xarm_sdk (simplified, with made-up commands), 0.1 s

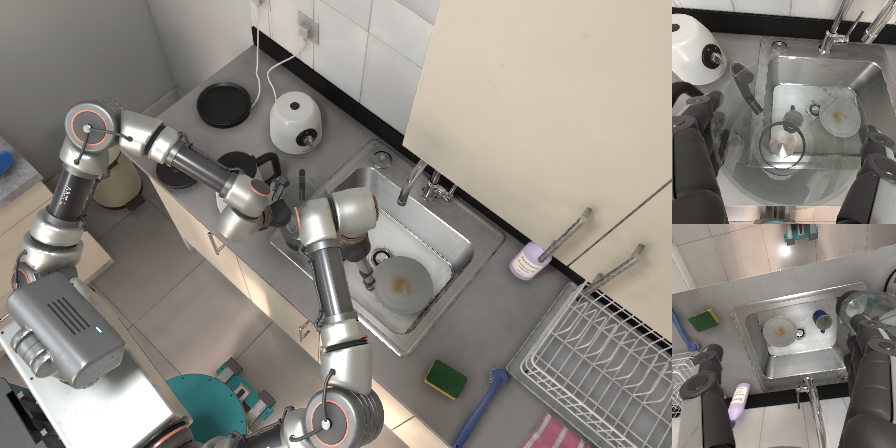R 580 -150 392, 0 0 -100, 0 100 0, 126, tips 0 -75 145, 23 74 147, 0 74 147, -23 74 147. L 629 75 271, 75 6 -66, 8 -100 0, 126, tips 0 87 137, 23 -67 147, 0 -68 147, -23 -65 147. Base. Camera 251 -422 1441, 32 30 -90, 74 -67 4
right.set_servo_cartesian([579.8, -150.1, 392.0, 179.9, 0.0, 179.9])
right.set_gripper_position(850)
right.move_thumb(0.0, -75.3, 145.1)
right.move_index(23.0, 73.6, 146.7)
right.move_middle(0.0, 73.6, 146.7)
right.move_ring(-23.0, 73.6, 146.7)
left.set_servo_cartesian([629.2, 75.1, 270.9, -180.0, -48.8, 4.7])
left.set_gripper_position(850)
left.move_thumb(0.0, 87.2, 137.4)
left.move_index(23.0, -66.7, 146.7)
left.move_middle(0.0, -68.0, 146.6)
left.move_ring(-23.0, -64.6, 147.5)
base.move(0.0, 0.0, 0.0)

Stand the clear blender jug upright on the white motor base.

right.set_servo_cartesian([578.9, -149.6, 392.6, 180.0, 0.0, 179.9])
left.set_servo_cartesian([667.5, 100.8, 295.0, -179.7, -49.5, 3.5])
left.set_gripper_position(825)
left.move_thumb(0.0, 68.2, 146.4)
left.move_index(23.0, -46.6, 149.6)
left.move_middle(0.0, -52.0, 149.6)
left.move_ring(-23.0, -46.3, 150.2)
base.move(0.2, 0.0, 0.0)
